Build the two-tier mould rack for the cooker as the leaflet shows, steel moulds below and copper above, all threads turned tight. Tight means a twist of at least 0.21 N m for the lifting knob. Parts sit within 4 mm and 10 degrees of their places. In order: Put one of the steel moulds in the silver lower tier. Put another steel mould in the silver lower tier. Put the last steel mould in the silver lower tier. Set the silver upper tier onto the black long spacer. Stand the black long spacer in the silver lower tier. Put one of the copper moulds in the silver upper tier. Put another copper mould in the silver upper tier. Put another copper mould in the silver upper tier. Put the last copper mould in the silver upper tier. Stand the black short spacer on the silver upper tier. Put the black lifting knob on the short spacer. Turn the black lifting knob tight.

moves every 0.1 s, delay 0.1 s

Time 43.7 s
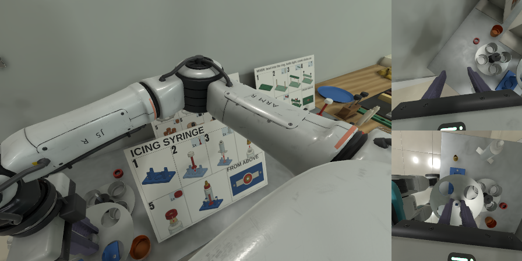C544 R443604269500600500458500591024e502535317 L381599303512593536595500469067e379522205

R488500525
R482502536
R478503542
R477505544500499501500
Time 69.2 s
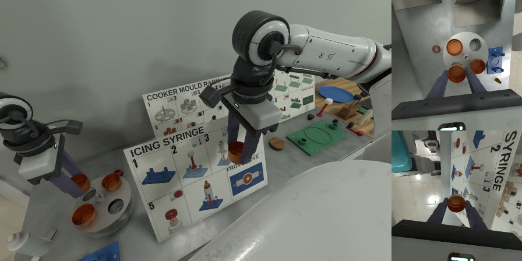C544 R528582314508600503465500593054e595532323 L415608304500600500545500411054e394518235

L500509500
L500518500
L500521500
L500519500
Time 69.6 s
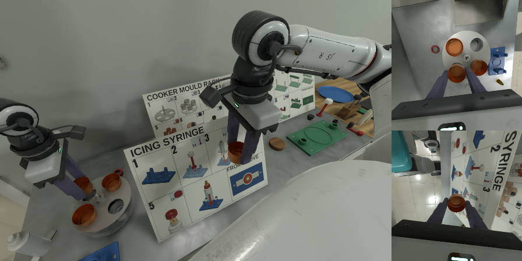C544 R528582314508600503464500593054e595532323 L415613304500600500545500411054e394520236

L500515500
L500512499500500500510
L500506500500500500509
hold
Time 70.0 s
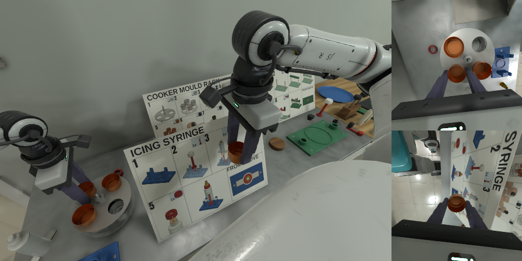C544 R528582314508600503464500593054e595532323 L415620304500600500545500411054e394524237

hold
hold
hold
L500487499
L499473497e499482493
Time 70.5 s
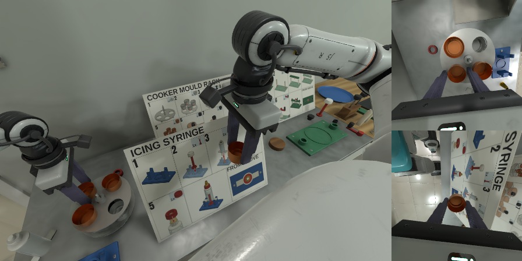C544 R528582314508600503464500593054e595532323 L416619304500600500545500411063e394524237

L496461489500497500500
R498500499 L492457480500493500500
R487499493 L490460470500488500500
R475499487 L489467462500484500482
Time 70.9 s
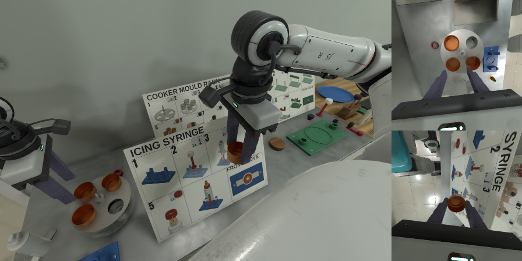C544 R527582314508600503464500593054e595532323 L413602298500600501552501414063e392515231

R463500481501502500500 L490473456499482500500
R455500477501505500500e442489522 L493478452499482500500
R452500476501507500500e438488517 L497482450499482499500e490486452
R452499475501509501500e437489511 L502484449499482499500
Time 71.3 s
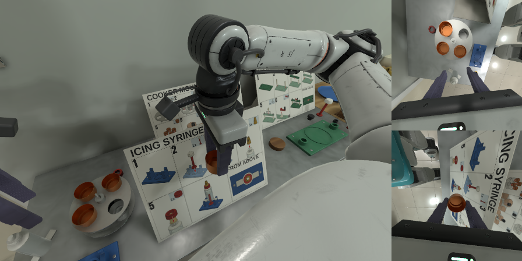C544 R510582305509599504469499595054e575529332 L410591278499600501572501431052e386507212

R452500475501509501500e439492506 L506486448499482500500
R451501476501509502500e441493500 L509489448499482500500
R451501477501509501500e443492495 L512492449499482499500
R451501478501509501500e445492490 L513493454499482499500
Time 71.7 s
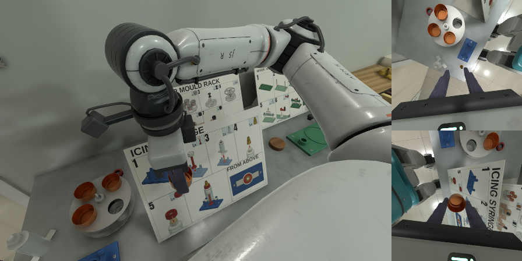C544 R489582294509599504483497598054e547525335 L413585256500600502588501453045e383504190

R450503480501508501500 L509496471498481500500
R449506483501508501500 L503499490498481500500
R449510490501509501500 L500501500499481500500e499502502
R450515497501509501500 L500501501499482499500e497506502
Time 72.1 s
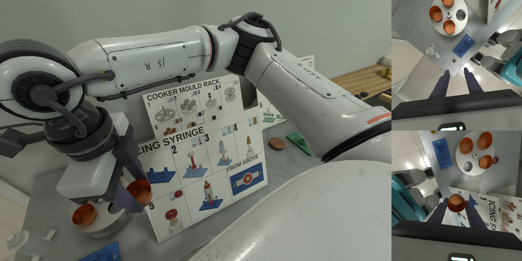C544 R467584286510599505495496600054e523522328 L416584246499600501598501479045e383505179

R453522507501509502500 L500500499499482499500
R458528516502509502500 L500500499500483500500
R465534521502508501500 L500500501500486500500
R472537522501508501500 L500500501500490500500
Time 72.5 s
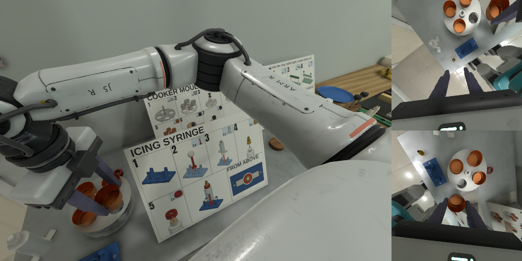C544 R448594289511599505509494599054e509526321 L416584246500600500600500505045e383506179

R482534516501507501500 L500500500500495500500
R492527509501505501500
R498515504
R499505502
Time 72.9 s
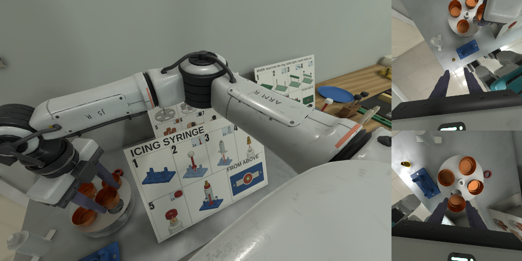C544 R441607294511599505518493598054e504534318 L416584246500600500599500512045e383506179

R500501502
hold
hold
hold
R500509500
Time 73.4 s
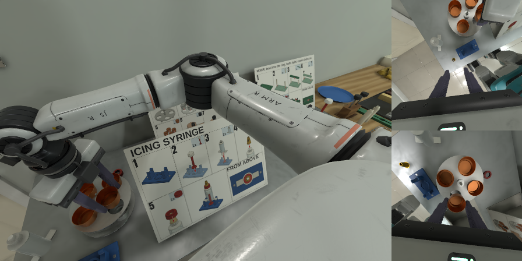C544 R441608295511599505518493598054e504535319 L416584246500600500599500512045e383506179

R500518500
R500521500
R499518499
R500515500
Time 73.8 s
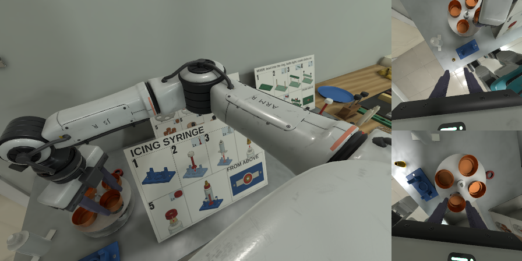C544 R441614295511599505518493598054e504538318 L416584246500600500599500512045e383506179

R500512500500500500510
R500507500500500500509
hold
hold
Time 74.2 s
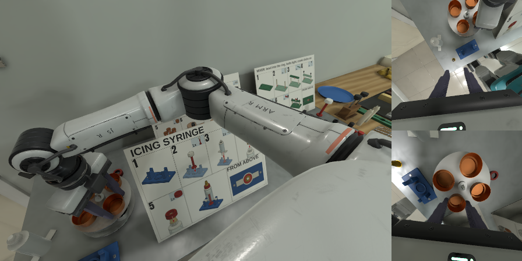C544 R441619295511599505518493598054e503541318 L416584246500600500599500512045e383506179

hold
hold
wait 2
R501487499 L500500500500495500500
R502473497500501500500 L500500500500490500500
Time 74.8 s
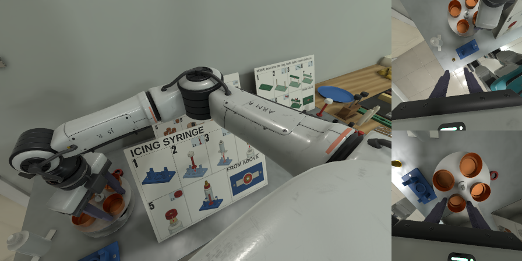C544 R441619295511599505518493598063e503541318 L416584246500600500599500512045e383506179

R504468491500505500500 L500500500500486500500
R506470486499510500500 L500500500500483500500
R509474483498515500500 L500500500500482500500
R511479482498517500471 L500500500500482500500
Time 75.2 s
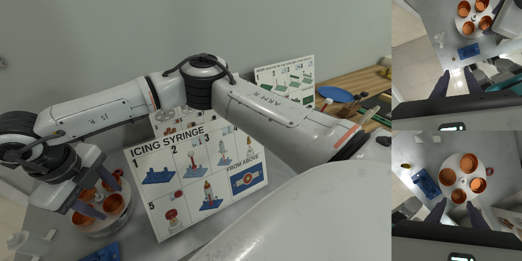C544 R443607291511599504526493596063e504534319 L416584246500600500595500532045e383506179

R513483482498518500500 L500500500500482500500
R515485482498518500500 L500500500500482500500e498504500
R518486484498518500500 L500500500500482500500
R520486487498518501500 L500500500500482500500
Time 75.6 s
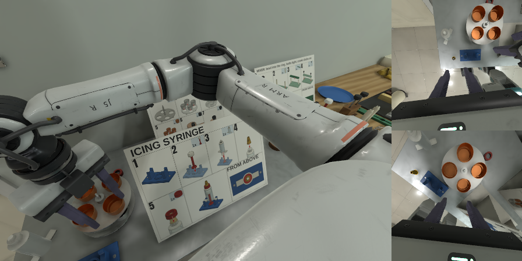C544 R448599283510599499550496586061e507531321 L416584246500600500583500556045e383506179

R522487490498518501500 L500500500500482500500
R522488493498517500500 L500500500500483500500
R518491496498514500500 L500500500500486500500
R513494498499510500500 L500500500500490501500
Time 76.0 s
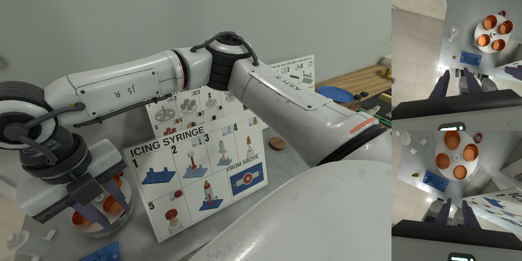C544 R458593279507600494572499570034e515528325 L416584246500600500565500576045e383506179

R507496499
L500500500500499500500
hold
hold
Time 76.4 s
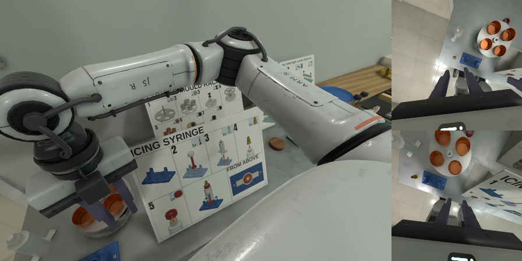C544 R461591278506600492578500563034e518527327 L416584246500600500557500582045e383506179

hold
B499500497
B498500493
B498500488
